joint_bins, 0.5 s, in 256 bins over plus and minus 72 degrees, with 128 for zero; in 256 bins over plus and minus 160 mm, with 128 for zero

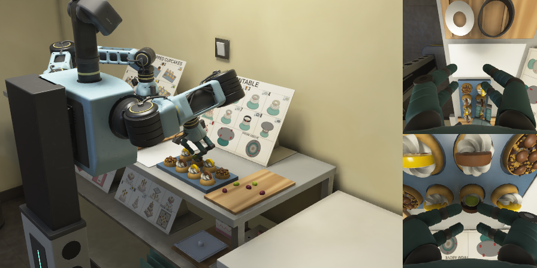R joints 101 6 -116 93 82 -63 -1, 480 32 52, 30 0 -96, -1 100 0, 21, tips 19 -19 109, 19 18 109, -19 19 109, -19 -18 109. L joints 111 66 -107 119 -81 88 52, 413 254 165, 0 0 -100, 100 0 0, 43, tips 19 30 131, 19 -30 131, -19 -30 131, -19 29 131. Torso joints 710. Base. Camera -552 -1180 774, 60 70 -37, 76 -65 -1

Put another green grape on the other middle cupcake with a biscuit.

136 160 119 144 126 130 132 48 128 128 128 128 128 128 128 128 128 128 128 128 128 128 128 128 128 128 128 99 128 128 128 128 128 128 128 128 128 128 128 128 128 128 128 128
